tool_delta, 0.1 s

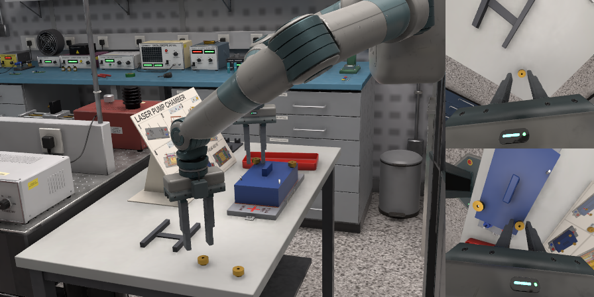R 72 543 1631, 0 100 0, -100 0 5, 33. L -87 576 1160, 0 100 1, 92 0 38, 42. Base. Camera 633, -2 29 96, 100 5 0

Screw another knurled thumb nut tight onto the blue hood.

R500500500500500421500 L500500500 B500500500
